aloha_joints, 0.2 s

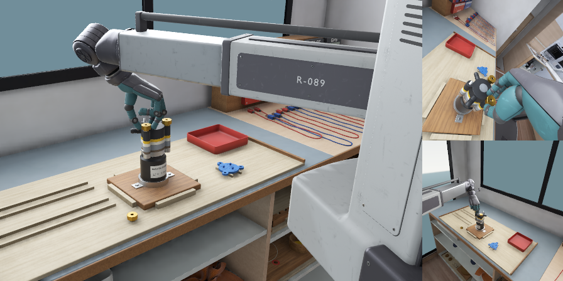R joints -41 89 216 -31 -111 121, 597 348 200, 0 -1 -100, 7 -100 1, 19, tips 15 30 122, 24 63 123, 7 66 123, -8 32 78, -18 32 70. Torso joints 710. Base. Camera -399 533 572, 87 -31 -38, -32 -95 3
[-0.718, 1.557, 0.216, -0.548, -1.932, 2.119, 0.21, 0.015, 0.030, 0.122, 0.024, 0.063, 0.123, 0.007, 0.066, 0.123, -0.008, 0.032, 0.078, -0.018, 0.032, 0.070, 0.710, 0.000, 0.000, 0.000]

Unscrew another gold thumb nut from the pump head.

[-0.721, 1.556, 0.212, -0.562, -1.912, 2.085, 0.03, 0.016, 0.042, 0.118, 0.023, 0.058, 0.121, 0.006, 0.057, 0.120, -0.008, 0.031, 0.074, -0.017, 0.032, 0.067, 0.710, 0.000, 0.000, 0.000]
